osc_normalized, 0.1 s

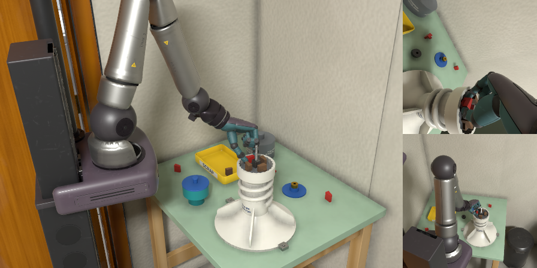R 431 4 869, 16 -48 -86, 96 28 2, 9, tips 15 30 124, 15 64 125, 7 45 62, -10 43 56, -22 42 51. Base. Camera -4 -1044 1577, 24 84 -48, 96 -29 -4

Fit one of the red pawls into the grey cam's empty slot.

[0.000, 0.001, 0.006, 0.000, 0.000, 0.000, 1.00, -0.007, -0.038, 0.006, -0.007, 0.038, 0.007, 0.000, 0.000, 0.000, 0.000, 0.000, 0.000, 0.000, 0.000, 0.000, 0.000, 0.000, 0.000]
